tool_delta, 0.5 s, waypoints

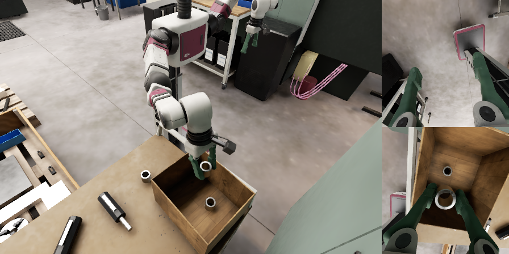R 63 525 323, 18 96 -19, -73 0 -68, 35. L 339 509 1086, 0 100 0, -68 0 -74, 100. Camera 1608, 3 73 68, 100 -4 0

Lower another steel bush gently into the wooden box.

R472500603500499500466 L499500500
